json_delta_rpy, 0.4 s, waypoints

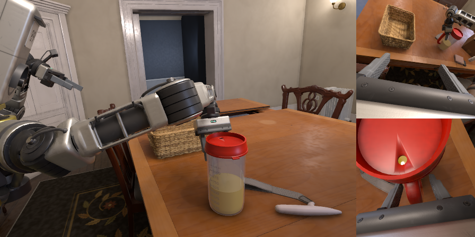R 379 -497 219, -40 -29 -87, -59 81 0, 59. L 352 77 446, 42 -72 -56, -80 -58 15, 110. Camera -187 -661 506, 86 44 -26, 44 -89 -7

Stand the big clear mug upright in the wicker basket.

{"right": {"position": {"x": -0.9, "y": -1.4, "z": -2.3}, "rotation": {"roll": -0.5, "pitch": 0.0, "yaw": 0.0}, "grip": 0.18}, "left": {"position": {"x": 0.1, "y": 0.0, "z": 0.1}}}
